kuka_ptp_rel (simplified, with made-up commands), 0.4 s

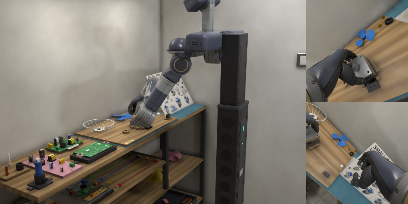R joints 80 96 -95 129 65 -54 47, 406 -236 1041, 0 0 -100, 98 20 0, 16, tips 17 25 106, 17 69 108, 6 44 74, -10 40 66, -21 39 59. L joints 35 35 -87 111 5 -89 58, 435 47 914, 1 -1 -100, -100 3 -1, 75, tips 16 -3 125, 21 -93 126, 4 -94 125, -12 -94 122, -28 -90 109. Torso joints 636. Base. Camera -680 1646 1476, 52 -82 -24, -84 -53 -2

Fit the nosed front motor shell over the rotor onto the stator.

L: PTP_REL {A1 1.78, A2 -1.66, A3 -2.36, A4 -1.75, A5 -1.84, A6 2.81, A7 0.12}
L: GRIP(60.1)
